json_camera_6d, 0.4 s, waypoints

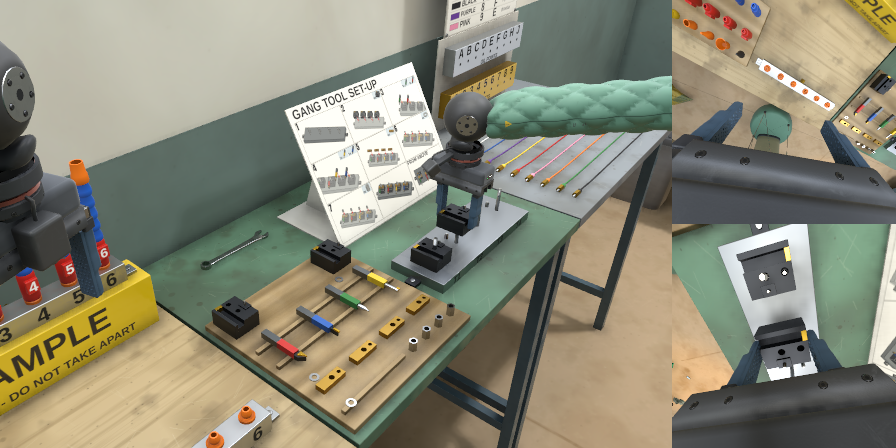R 238 -16 1177, 1 84 54, -76 -35 55, 60. L -258 86 522, 0 85 53, 39 -49 78, 110. Camera 1559, 0 -85 -53
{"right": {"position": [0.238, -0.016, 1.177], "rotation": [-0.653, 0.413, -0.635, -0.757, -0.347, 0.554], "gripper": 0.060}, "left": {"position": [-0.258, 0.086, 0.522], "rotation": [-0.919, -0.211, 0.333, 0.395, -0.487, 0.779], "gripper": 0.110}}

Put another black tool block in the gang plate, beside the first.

{"right": {"position": [0.238, 0.007, 1.191], "rotation": [-0.650, 0.403, -0.644, -0.760, -0.345, 0.550], "gripper": 0.051}, "left": {"position": [-0.258, 0.086, 0.522], "rotation": [-0.919, -0.212, 0.333, 0.395, -0.488, 0.779], "gripper": 0.110}}
